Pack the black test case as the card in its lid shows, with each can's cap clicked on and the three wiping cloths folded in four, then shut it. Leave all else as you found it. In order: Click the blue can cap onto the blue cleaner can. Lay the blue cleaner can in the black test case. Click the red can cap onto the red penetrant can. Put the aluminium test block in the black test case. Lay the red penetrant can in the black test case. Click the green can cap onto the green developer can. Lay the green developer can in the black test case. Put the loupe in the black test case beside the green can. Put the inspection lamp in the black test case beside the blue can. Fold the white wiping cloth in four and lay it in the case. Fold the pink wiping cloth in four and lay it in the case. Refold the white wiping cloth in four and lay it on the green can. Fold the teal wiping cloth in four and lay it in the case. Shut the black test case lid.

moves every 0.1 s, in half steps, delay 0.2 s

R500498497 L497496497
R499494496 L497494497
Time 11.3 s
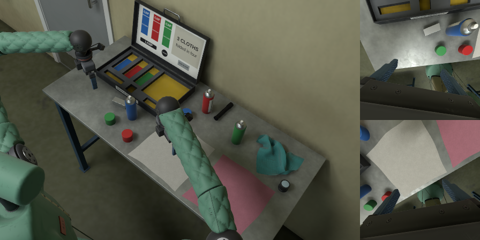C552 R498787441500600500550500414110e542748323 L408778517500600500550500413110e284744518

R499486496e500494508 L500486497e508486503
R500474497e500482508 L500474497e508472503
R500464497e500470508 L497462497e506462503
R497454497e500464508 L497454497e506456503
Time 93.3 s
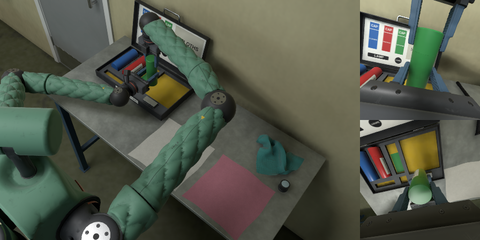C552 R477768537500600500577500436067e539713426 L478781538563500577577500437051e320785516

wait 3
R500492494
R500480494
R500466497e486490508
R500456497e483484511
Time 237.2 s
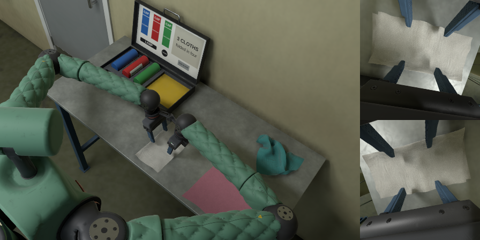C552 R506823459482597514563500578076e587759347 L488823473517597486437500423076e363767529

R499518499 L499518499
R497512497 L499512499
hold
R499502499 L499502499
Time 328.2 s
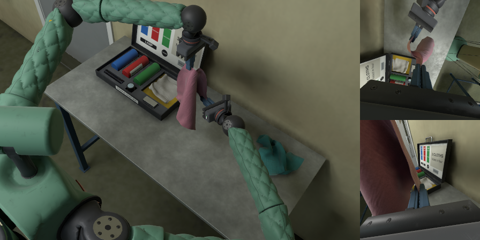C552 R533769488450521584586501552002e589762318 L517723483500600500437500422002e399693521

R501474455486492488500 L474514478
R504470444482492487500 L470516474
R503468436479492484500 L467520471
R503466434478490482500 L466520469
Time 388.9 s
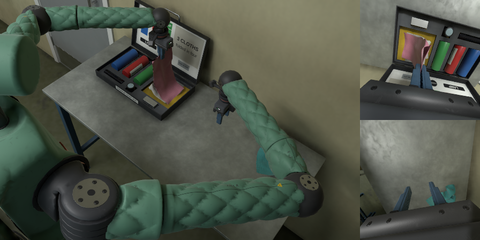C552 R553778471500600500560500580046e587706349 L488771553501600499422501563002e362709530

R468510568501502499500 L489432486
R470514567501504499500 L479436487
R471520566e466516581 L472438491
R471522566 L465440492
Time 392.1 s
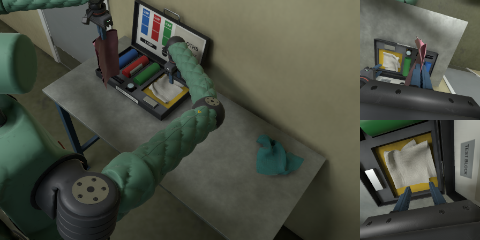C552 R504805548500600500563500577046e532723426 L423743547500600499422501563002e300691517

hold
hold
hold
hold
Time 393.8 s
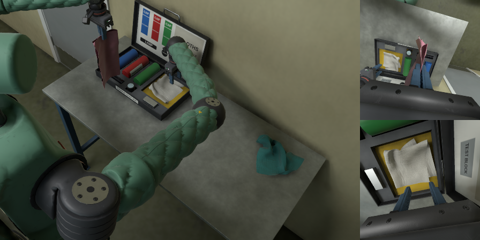C552 R505805548500600500563500577046e532723425 L424743547500600499422501563002e300691517

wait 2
R500502494
R502510493
R506520492
R506528492
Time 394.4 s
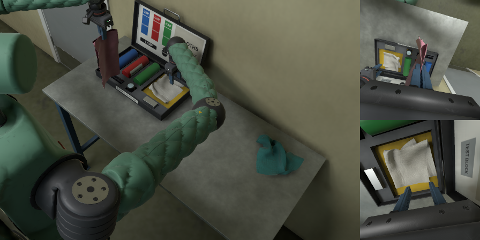C552 R505807547500600500563500577046e532723425 L424743547500600499422501563002e300691517

R507536490
R506540489e468522513
R506538489
R505532490
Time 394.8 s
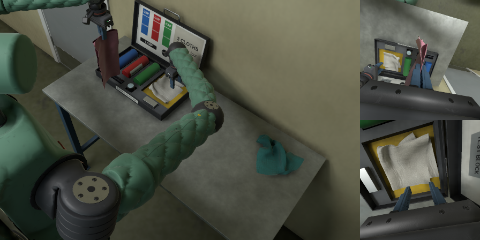C552 R506815546500600500563500577046e531727424 L424743547500600499422501563002e300692518

R504524493
R504516493
hold
hold
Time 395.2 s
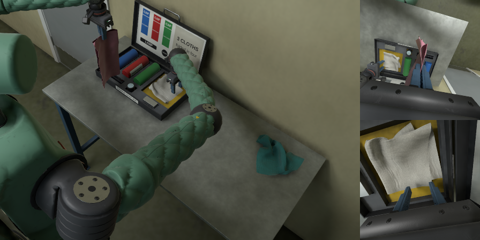C552 R507821545500600500563500577046e530730424 L424743547500600499422501563002e300692517

hold
R500500497
R500504497
R499510496
R497514497
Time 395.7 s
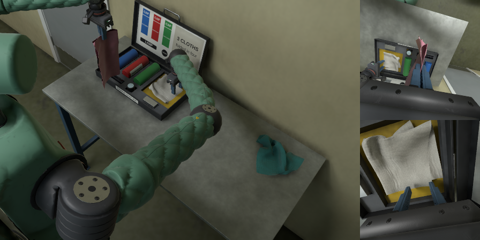C552 R507822545500600500563500577046e530730424 L424743547500600499422501563002e300692517

R497516497501500501500
R500514497
R502510496
R500506497
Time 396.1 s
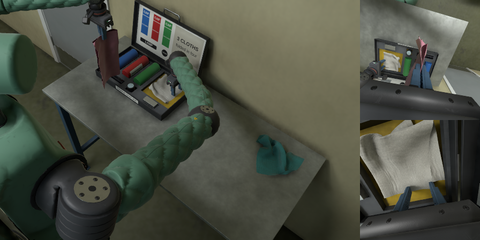C552 R507825545500600500563500577046e528733424 L424743547500600499422501563002e300692518

hold
hold
hold
R499504496500500500497
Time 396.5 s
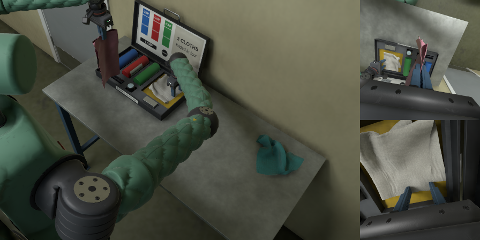C552 R507826545500600500563500577046e527733424 L424743547500600500422501563002e301692518

hold
hold
R500504497500500500497
hold
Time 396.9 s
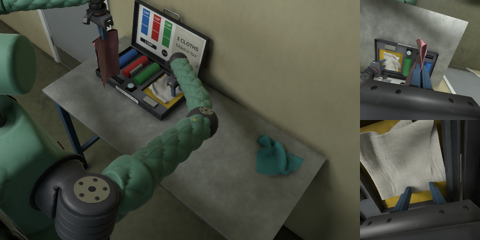C552 R507826545499600500563500577044e528733424 L424743547500600499422501563002e301692518

R499504496500500500497
hold
R500504494499500499497
hold
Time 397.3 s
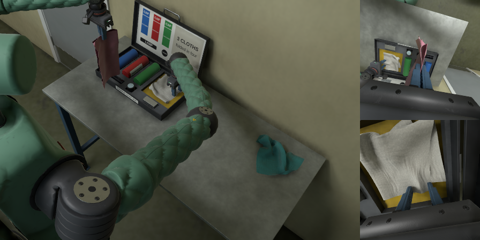C552 R507826545499600500563500578038e527733424 L424743547500600499422501563002e301692518

R500504494500500500497
hold
R500504494500500500497
hold
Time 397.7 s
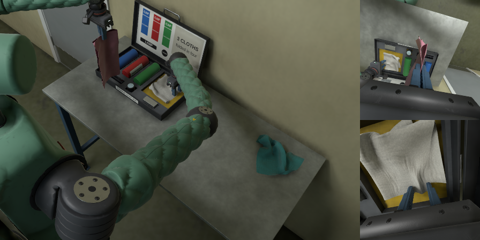C552 R507826545499600500563500578033e527733424 L424743547500600499422501563002e301692518

R502504496499500499497
hold
R499504496500500500497
hold
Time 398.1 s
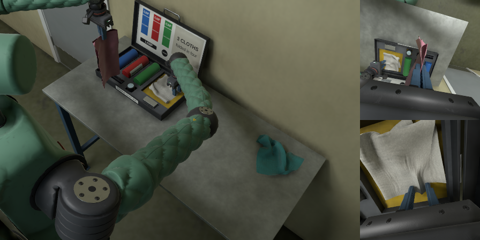C552 R507826545499600500563500578028e527733424 L424743547500600500422501563002e301692518

R500504494500500500497
hold
R500504494500500500497
hold
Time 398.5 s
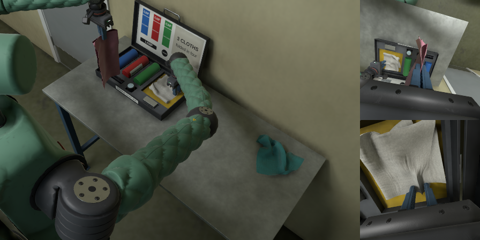C552 R507826545499600500563500578023e527733424 L424743547500600499422501563002e301692518

R500504494499500499497
hold
R500504494500500500497
hold
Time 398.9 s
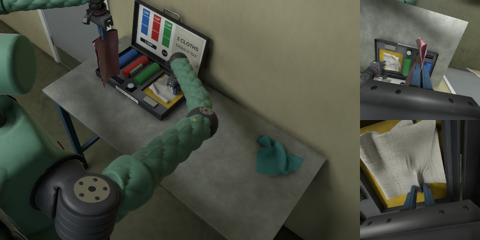C552 R507826545499600500563500578018e527733424 L424743547500600499422501563002e301692518

R502504496500500500497
hold
R499504496499500499497
hold
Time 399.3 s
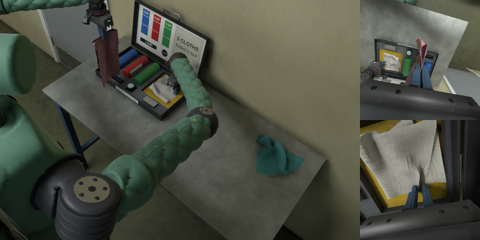C552 R507826545499600501563500578013e527733424 L424743547500600499422501563002e301692518

R500504494500500500497
hold
R500502494500500500497
hold
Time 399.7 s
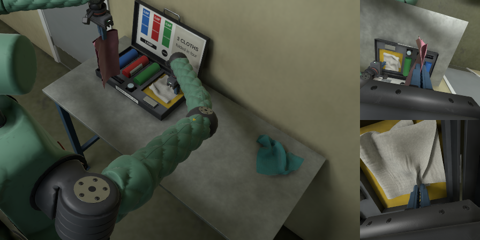C552 R507826545499600500563500578004e527733424 L424743547500600499422501563002e301692518

hold
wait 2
R499490496499500499507
R497474494e483488516
R497452494e494478514
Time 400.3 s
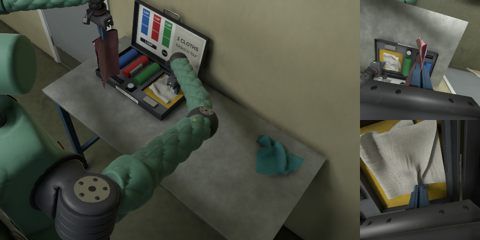C552 R507826545499600500563500578002e528733424 L424743547500600499422501563002e301692518

R497432494e502472511
R496418493e504470510 L500496494
R497410494500502500500e505466511
R496404496e504462513
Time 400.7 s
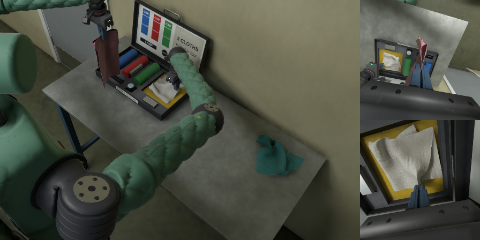C552 R506814545500600500563500578002e533726423 L424743547500600499422501563002e300692517

R496406496e502462514
R496404496e500462514
R495408494e498462516
R496406493
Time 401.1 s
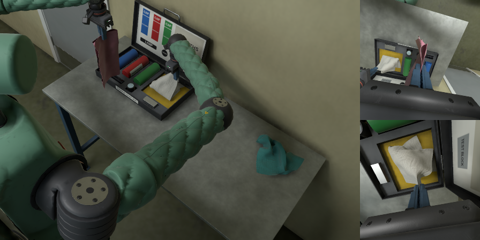C552 R505795544500600500564500577002e539717422 L424743547500600499422501563002e300692517

R496406490499500499500
R498406489
R496406487
R498406486e500462508
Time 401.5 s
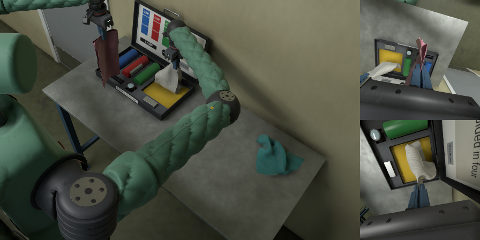C552 R504776543501600500564500577002e543708422 L424743547500600499422501563002e300692517

R499408484e501458507
R500406483e500458508
R499408482e500460506
R498408483
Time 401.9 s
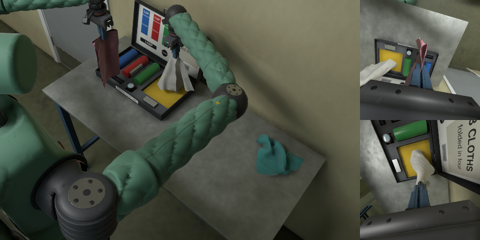C552 R504756540501600500564500577002e547698420 L424743547500600499422501563002e300692517

R498406483
R500406483
R501408480
R502410470e503458500
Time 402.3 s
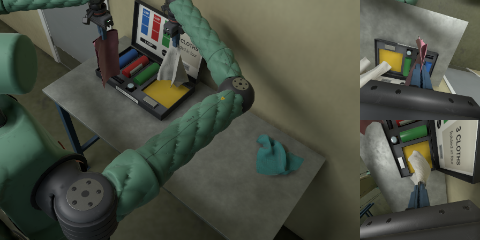C552 R504738538501600500563500577002e550689419 L424743547500600499422501563002e300691517

R506420456
R513432441
R518446426
R519466416
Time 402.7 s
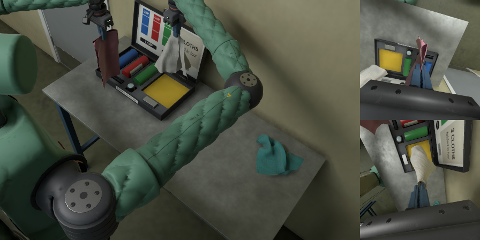C552 R505721530501600500564500577002e556681413 L424743547500600499422501563002e300692517

R521480411
R522488410e543506446
R522490410e541504445
R520494410e538506445
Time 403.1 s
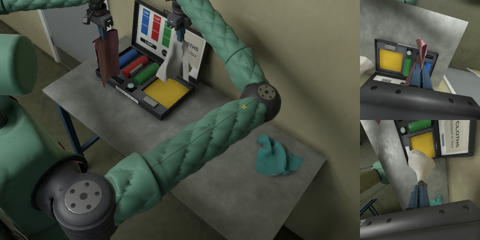C552 R510716512501600500564499577002e567681400 L424743547500600499422501563002e300692517

R518498409
R518498406
R517502407
R515506408
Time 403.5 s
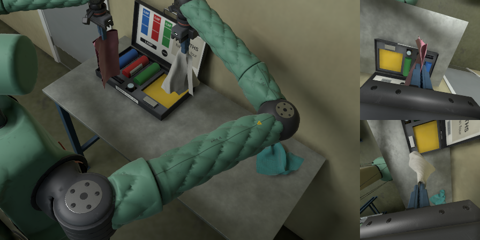C552 R513716493501600500563499577002e576681385 L424743547500600499422501563002e300692517

R515510408
R513510408e527512436
R511512407e528512430
R513510408e525512430
